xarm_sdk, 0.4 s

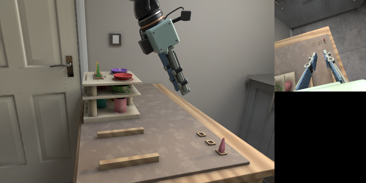R 703 -103 232, 49 -3 -87, -7 -100 0, 28. Base. Camera 434 -541 366, 29 91 -30, 95 -30 2
arm.set_servo_cartesian([703.1, -103.0, 231.8, -179.7, -29.5, -3.9])
arm.set_gripper_position(172)
base.move(0.0, 0.0, 0.0)

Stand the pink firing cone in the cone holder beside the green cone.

arm.set_servo_cartesian([764.1, -140.4, 163.6, -180.2, -29.6, -3.7])
arm.set_gripper_position(190)
